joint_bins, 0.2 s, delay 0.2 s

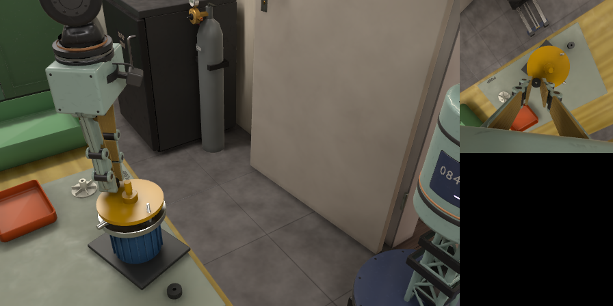R joints 17 47 82 0 51 22, 888 -270 179, 0 0 -100, 63 78 0, 24. Torso joints 162. Camera 1039 391 671, -44 -70 -57, -84 54 0

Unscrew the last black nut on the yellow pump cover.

128 128 127 128 128 66 22 128
